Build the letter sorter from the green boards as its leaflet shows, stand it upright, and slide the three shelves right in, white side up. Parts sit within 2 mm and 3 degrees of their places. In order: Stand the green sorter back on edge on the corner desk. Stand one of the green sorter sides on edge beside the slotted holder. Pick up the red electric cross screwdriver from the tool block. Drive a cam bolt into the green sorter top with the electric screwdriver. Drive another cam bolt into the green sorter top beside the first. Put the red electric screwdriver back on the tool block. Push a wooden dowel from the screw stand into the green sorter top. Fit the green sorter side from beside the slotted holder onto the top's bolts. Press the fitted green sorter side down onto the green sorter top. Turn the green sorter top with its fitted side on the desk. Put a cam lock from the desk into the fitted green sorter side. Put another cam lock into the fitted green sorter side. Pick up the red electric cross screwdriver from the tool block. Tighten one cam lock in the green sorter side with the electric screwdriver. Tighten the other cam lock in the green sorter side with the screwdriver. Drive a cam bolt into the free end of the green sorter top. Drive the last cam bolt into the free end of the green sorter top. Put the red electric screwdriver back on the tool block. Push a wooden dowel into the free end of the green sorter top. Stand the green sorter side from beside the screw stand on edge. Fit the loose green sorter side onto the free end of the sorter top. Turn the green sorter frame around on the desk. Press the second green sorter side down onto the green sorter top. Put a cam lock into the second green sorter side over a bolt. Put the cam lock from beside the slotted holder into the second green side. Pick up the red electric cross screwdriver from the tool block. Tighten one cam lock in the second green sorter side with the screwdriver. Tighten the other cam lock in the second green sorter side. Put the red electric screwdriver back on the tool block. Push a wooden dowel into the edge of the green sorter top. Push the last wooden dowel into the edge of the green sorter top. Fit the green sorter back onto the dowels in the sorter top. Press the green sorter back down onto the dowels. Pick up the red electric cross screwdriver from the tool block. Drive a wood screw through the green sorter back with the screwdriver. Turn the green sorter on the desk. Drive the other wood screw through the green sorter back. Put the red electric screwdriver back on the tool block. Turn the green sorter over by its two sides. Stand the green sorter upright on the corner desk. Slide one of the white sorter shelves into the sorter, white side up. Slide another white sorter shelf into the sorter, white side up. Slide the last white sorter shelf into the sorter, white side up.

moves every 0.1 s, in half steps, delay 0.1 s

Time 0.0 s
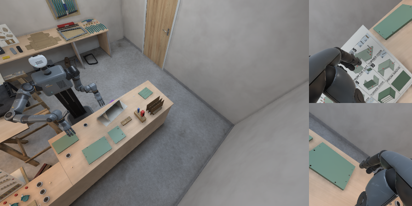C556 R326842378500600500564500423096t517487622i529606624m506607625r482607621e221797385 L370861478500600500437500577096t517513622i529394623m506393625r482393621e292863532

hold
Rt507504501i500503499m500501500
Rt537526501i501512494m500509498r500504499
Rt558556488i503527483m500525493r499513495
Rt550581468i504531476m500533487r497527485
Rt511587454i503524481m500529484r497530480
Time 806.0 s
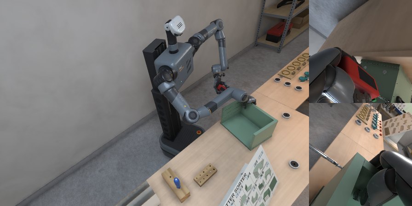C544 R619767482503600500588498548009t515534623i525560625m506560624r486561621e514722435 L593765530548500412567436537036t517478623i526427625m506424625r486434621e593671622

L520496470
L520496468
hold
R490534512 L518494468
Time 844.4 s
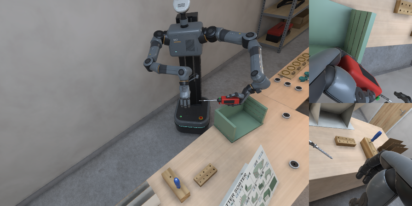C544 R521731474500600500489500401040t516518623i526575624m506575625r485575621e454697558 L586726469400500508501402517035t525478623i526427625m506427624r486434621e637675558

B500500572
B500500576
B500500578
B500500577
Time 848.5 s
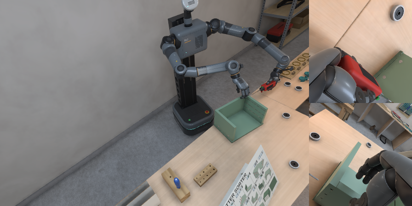C544 R611746494500600500546500411036t517520624i526573624m506573625r485573621e509704531 L668763525412500452491402515035t525478623i526427625m506427624r486434621e657698617

R498558502t501510498i500495499m500497499
R498562502t500501500i500498500m500499500
R500560502t500507499i500496500m500497500
R500550500t501515496i499492498m500495499e504514508
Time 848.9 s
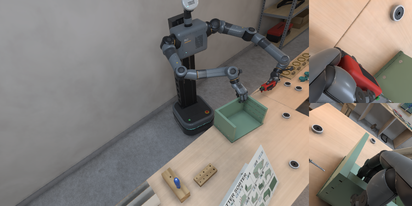C544 R611759495500600500546500411027t517526623i526569624m506570624r485570621e509709534 L668763525412500452491402515035t525478623i526427625m506427624r486434621e657698617

R498538500t500497500i500501500m500500501
R498520502m500502501
Rt499489502
Rt500496501m500501500
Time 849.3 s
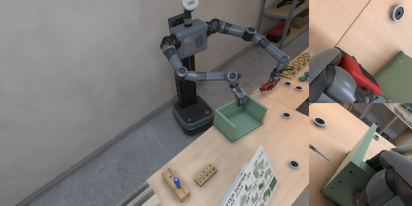C544 R611766494500600500546500411027t517526623i526569624m506570625r485570621e509710534 L668763525412500452491402515035t525478623i526427625m506427624r486434621e657699617

hold
R500498500t500503500i500499500m500496499r500497500
Rt500505500i500496500m500494499r500495500
Rt500505500m500495500r500495500
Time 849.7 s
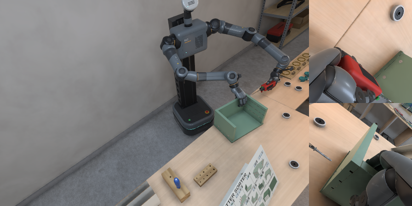C544 R611765494500600500546500411028t517524623i526569624m506568624r485569621e509710534 L668763525412500452491402515035t525478623i526427625m506427624r486434621e657699617

Rt500504500i500497500m500496500r500494500
Rt500504500i500497500m500496500r500494500
Rt500504500i500497500m500495500r500494500
Rt500504500i500496500m500501500r500499500
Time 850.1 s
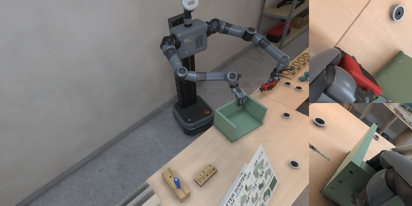C544 R611765494500600500546500411016t517531623i525564624m506563625r486562622e510710534 L668763525412500452491402515035t525478623i526427625m506427624r486434621e657699617

Rt500504500i500496500m500501500
Rt500499500i500496500
R498504502t501507498i500497499m500497499r500497499
R498510502t503526490i499486495m500491497r500494498
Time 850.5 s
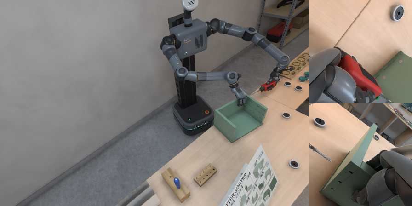C544 R611766494500600500546500411014t517532623i525562625m506563625r486562622e510710534 L668763525412500452491402515035t525478623i526427625m506427624r486434621e657699617

R498514502t506541478i498477490m500486494r501492497
R498518502t507544474i498475488m500486494r501492497
R498522502i498474488m500486494
R498524502
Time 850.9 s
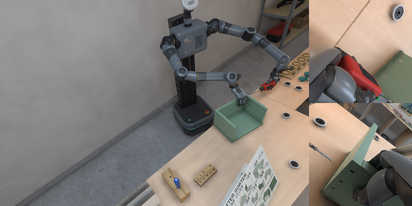C544 R611766494501600499546499411009t516535623i525561624m506561624r486561621e510711535 L668763526412500452491402515035t525478623i526427625m506427624r486434621e657698617

R498526500
R498528500t508543474i498475488
hold
R498530500
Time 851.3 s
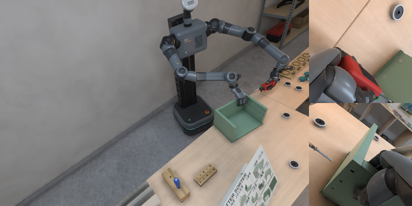C544 R611766494501600498546498411009t516535623i525561624m506561624r486561621e510711535 L668763526412500452491402515035t525478623i526427625m506427624r486434621e657699617

hold
hold
Lt503455479
hold
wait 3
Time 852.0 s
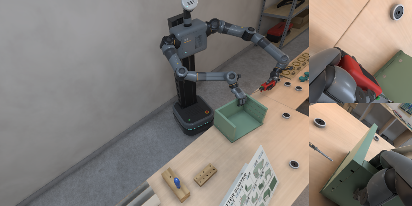C544 R611766494501600498546498411009t516535623i525561624m506561624r486561621e510711535 L668763526412500452491402515035t527478623i526427625m506427624r486434621e657699617

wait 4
L498506494
L492508490
L486508488
L484504488
L492502490
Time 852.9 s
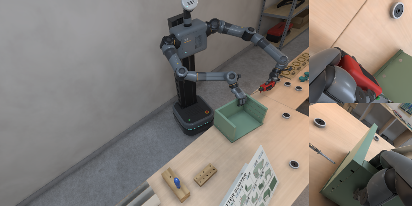C544 R611766494501600499546498411009t516535623i525561624m506561624r486561621e510711535 L666763525412500452491402516035t527478623i526427625m506427624r486434621e657699617

L500502494
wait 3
Lt501455479m500516494
L504504496
L506508494
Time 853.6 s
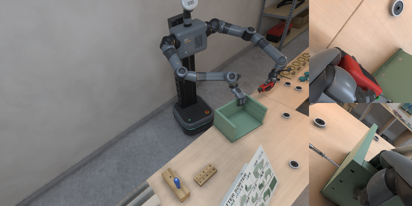C544 R611766494501600499546498411009t516535623i525561624m506561624r486561621e510711535 L664764524412500452491402515035t526478623i526427625m506427624r486434621e657699618

L506508492
hold
hold
hold
hold
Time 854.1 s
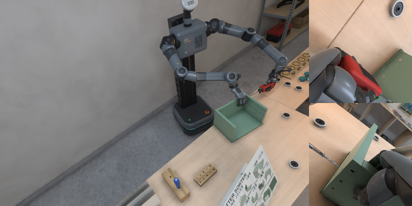C544 R611766494501600499546498411009t516535623i525561624m506561624r486561621e510711535 L665764523412500452491402515035t526478623i526427625m506427624r486434621e656699616

L502500498
L500498498
L498500496
L496502494
L494504494
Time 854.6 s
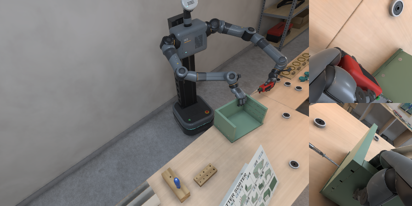C544 R611766494501600498546498411009t516535623i525561624m506561624r486561621e510711535 L664763524412500452491402515035t526478623i526427625m506427624r486434621e657699617

L494504492
L496502492
L496502492
L496502492
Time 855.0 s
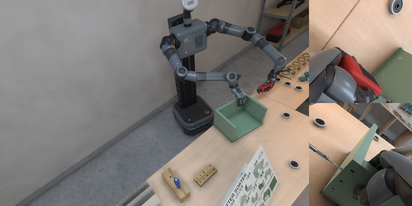C544 R611766494501600499546498411009t516535623i525561624m506561624r486561621e510711535 L662763523412500452491402515035t526478623i526427625m506427624r486434621e657699618

L494504492
L494504492
L494504492
L496502492
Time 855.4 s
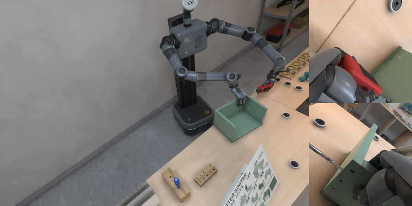C544 R611766494501600499546498411009t516535623i525561624m506561624r486561621e510711535 L661764522412500452491402515035t526478623i526427625m506427624r486434621e657699618

L496502492t500455479
L494502492
L494504492
L494504492
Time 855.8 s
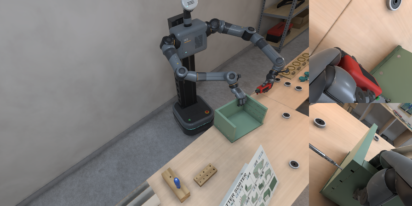C544 R611766494501600499546498411009t516535623i525561624m506561624r486561621e510711535 L659763521412500452491402515035t525478623i526427625m506427624r486434621e657699618

L492502490
L504502496
hold
hold
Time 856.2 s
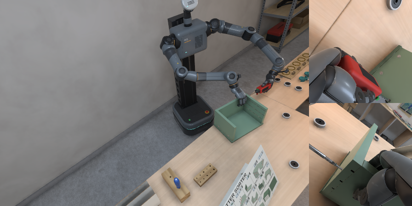C544 R611766494501600498546498411009t516535623i525561624m506561624r486561621e510711535 L659764521413500451491402515035t525478623i526427625m506427624r486434621e657699618

hold
hold
hold
L500502494
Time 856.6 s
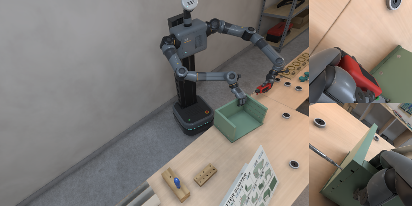C544 R611766494501600499546498411009t516535623i525561624m506561624r486561621e510711535 L659764521413500452491402515035t525478623i526427625m506427624r486434621e657699618

L496502492
L490502490
L484504488
L480502486
L476502482
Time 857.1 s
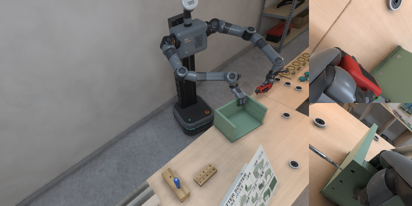C544 R611766494500600498546498411009t516535623i525561624m506561624r486561621e510711535 L659764521413501451490402515035t525478623i526427625m506427624r486434621e657699619

R498530502 L472502478
L468500476t498455479m500514496
R498530502 L464500476
R498530502 L460500476
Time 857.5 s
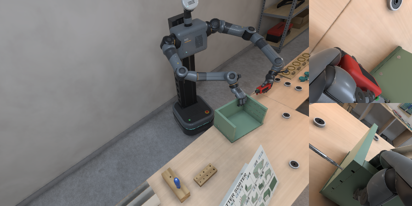C544 R611766494500600498546498411009t516535623i525561624m506561624r486562621e510711535 L658764520413501450490402515035t524478623i526427625m506426624r486434621e657699619

L460500474
L462500476
L462500476
R508530508 L462500476
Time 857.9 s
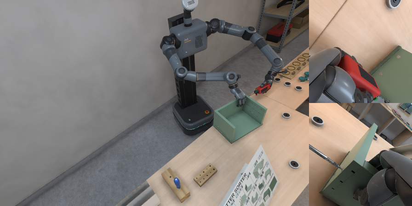C544 R610766493500600498545498411009t515535622i525561624m506561624r486562621e509711534 L656764519413501450490402515035t521478623i526427625m506425624r486434621e658699619

L460500476
R508530508
L460500476
L460500474
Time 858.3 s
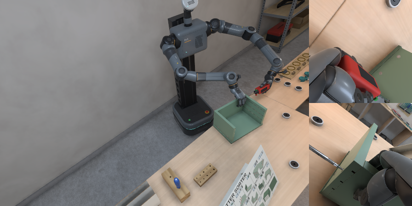C544 R610766493500600498545498411009t515535622i525560624m506561624r486562621e509711535 L656764519413501450490402515035t521478623i526427625m506425624r486434621e658698620

L460502474
L458500474
L458500474
hold
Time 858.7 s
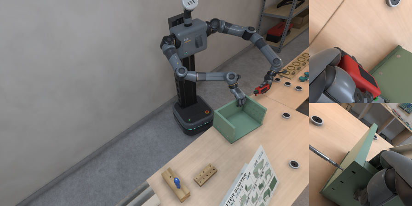C544 R609766493500600498545498411009t515535622i525560624m506561624r486562621e509711535 L655764519414501450491402515035t521478623i526427625m506425624r486434621e658699619

L460500474
L458500474
L458500474
L458500474
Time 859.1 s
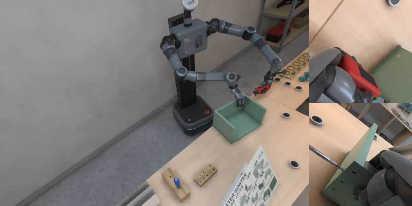C544 R609766493500600498545498411009t514535622i525560624m506561624r486562621e509711535 L655764519414501450491401514035t521478623i526427625m506425624r486434621e658699619

hold
L458500474
L458500474
L458500474
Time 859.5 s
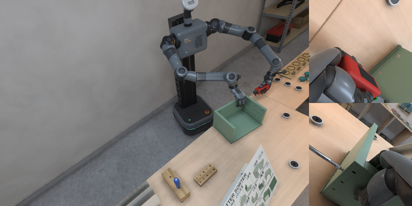C544 R609766493500600498545498411009t514535622i525561624m506561624r486562621e509711535 L654764518414501450491401514035t521478623i526427625m506425624r486434621e658699619

L458500474
L456500474
hold
L458500474
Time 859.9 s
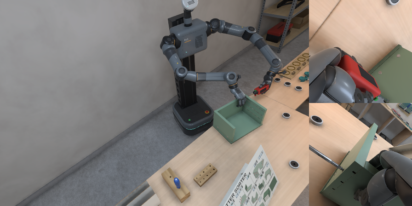C544 R609766493499600498545498411009t514535622i525561624m506562624r486562621e509711535 L654764518414501450491401514035t521478623i526427625m506426624r486434621e658699619

L458500474
L458500474
L458500474
L456500472
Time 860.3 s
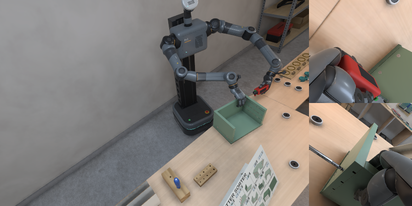C544 R609766493499600498545498411009t514535622i525561624m506562624r486562621e509711535 L654764518414501450491401514035t522478623i526427625m506426624r486434621e657699619

hold
hold
R512528512 L456498474
hold
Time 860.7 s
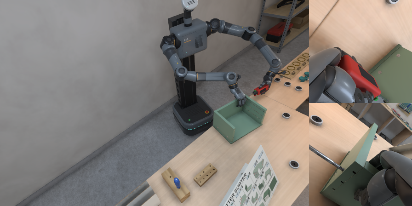C544 R609766493499600498545498411009t514536622i525561624m506562624r486562621e509711535 L653764518414501450491401514035t522478623i526427625m506426624r486434621e657699619

L458500474
hold
hold
hold
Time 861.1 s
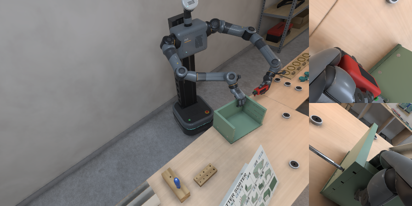C544 R609766493499600498545498411009t513536622i525561624m506562624r486562621e509711535 L653764518414501450491401514035t522478623i526427625m506426624r486434621e657699619

hold
hold
hold
hold
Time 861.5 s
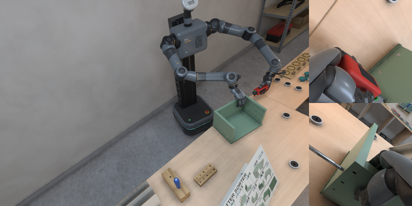C544 R609766493499600498545498411009t514536622i525561624m506562624r486562621e509711535 L653764517414501450491401514035t523478623i526427625m506426624r486434621e657699619

L460500476
L458500474
hold
L458498474
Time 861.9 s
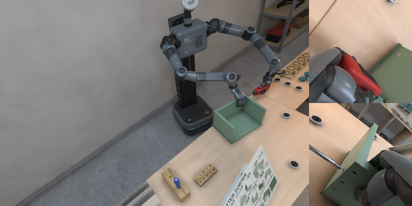C544 R609766493499600498545498411009t513536622i525561624m506562624r486562621e509711535 L652764517414501450491401513034t527478623i526427625m506428623r486434621e657699619

hold
L458498472
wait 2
L456498474
hold
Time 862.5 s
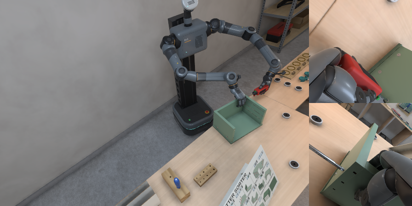C544 R609766493499600498545498411009t513536622i525561624m506562624r486562621e509711535 L652764517414501450491401513034t527478623i526427625m506428623r486434621e657699619

hold
L456498472
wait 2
L458498474
L464500476
L472500480
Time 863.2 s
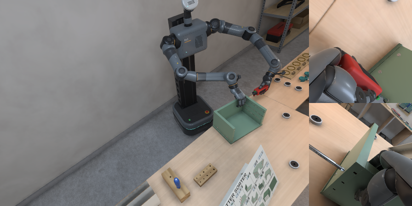C544 R609766493499600498545498410009t513536622i525561624m506562624r486562621e509711535 L652764517414501450491401513034t527478623i526427625m506428623r486434621e657699619

L478498484
L484500490
L494500494
R512528512 L510500502
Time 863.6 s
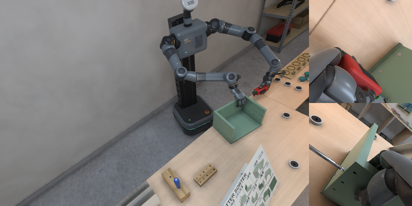C544 R609766493500600498545498411009t513536622i525561624m506562624r486562621e509711535 L652764517413501451492401513034t527478623i526427625m506428624r486434621e657699619

R512528512 L526502510
R512528512 L540504518t503455480m500517495
L544504518
R510528512 L536504514t508455480m500519494
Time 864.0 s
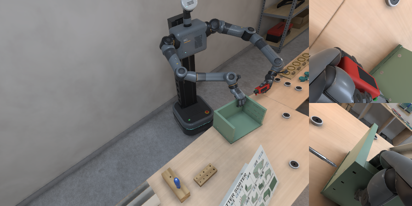C544 R610766493500600498545498411009t513536622i525561624m506562624r486562621e510711535 L658764520412501452491402515036t518478623i526427625m506424625r486434621e657699619

L520504506
hold
R504528508 L500502496t507455479
R504528508
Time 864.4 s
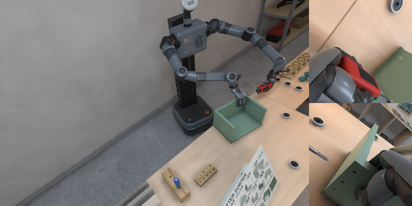C544 R610766494500600498545498411009t514536622i525561624m506562624r486562621e510711535 L661764522412500452491402515036t521478623i526427625m506425625r486434621e657700619

R504528508 L504502496
R502528506t507534483i498480492m500489495r500494498 L502502494
R502522506t502512496i499493498m500496499r500498499 L502494494498504498500t505454479i497532489
R502518506t500499500i500501500m500501500r500501500 L504486496496508494500
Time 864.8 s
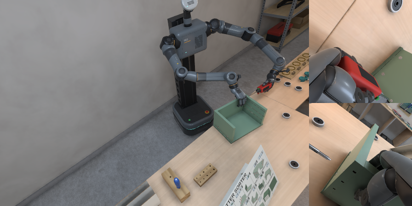C544 R610766494500600499546499411010t514536622i525562624m506562624r486563621e510711535 L661763522412501453491402516035t524478623i526427625m506426625r486434621e657700619

R500512506t500499500i500501500m500501500r500501500 L504474496494512488500
R498504504t500498500i500501500m500501500r500502500 L502464498492514484500
Rt500498500i500501500m500501500r500502500 L500450498490518480500e510466506
R496494502t501493500i500505500m500505500r500505500 L498442498488522478500e510464498
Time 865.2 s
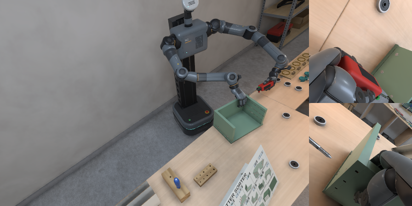C544 R611767494500600500546500411015t513533622i525564625m506564625r486565621e509712535 L662758522409507460483404522035t525478623i526427625m506426625r486434621e658697620

R496478502t502488500i501512499m500511499r499509500 L498438496486524476500t504455478m500516494
R498460500t503489501i501512499m500511499 L498442496486524476500
R500438498i501505500m500504500r500504500 L500438496486524476500
R498422498i500499501 L500440498486524476500
